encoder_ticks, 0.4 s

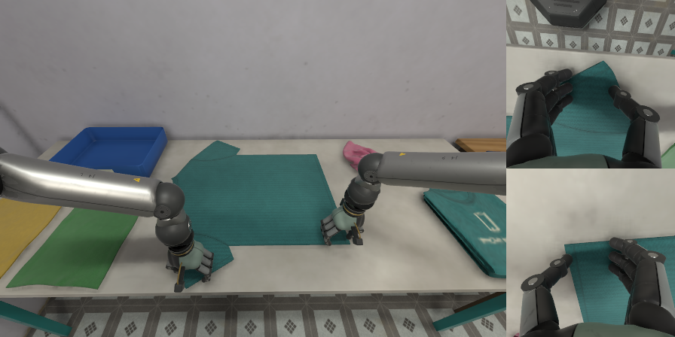R joints 99 46 -126 101 -60 1 53, 505 -292 25, -1 1 -100, -1 100 1, 56, tips 0 -38 145, 23 36 146, 0 36 146, -23 36 146. L joints 95 38 -121 123 -65 -11 82, 392 180 24, -1 1 -100, -1 100 1, 55, tips 0 37 145, 23 -36 147, 0 -36 147, -23 -36 147. Torso joints 737. Base. Head 0 42. Camera 139 -1 670, 74 0 -67, 0 -100 0
3178,2573,618,3198,1364,2064,2647,56,0,-38,145,23,36,146,0,36,146,-23,36,146,3127,2480,675,3445,1310,1924,2979,55,0,37,145,23,-36,147,0,-36,147,-23,-36,147,737,0,0,2048,2047,2527

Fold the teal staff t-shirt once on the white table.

3170,2572,617,3195,1370,2060,2645,57,0,-38,145,23,36,147,0,36,147,-23,36,147,3121,2478,673,3440,1315,1919,2975,56,0,38,145,23,-36,147,0,-36,147,-23,-36,147,737,0,0,2048,2047,2527
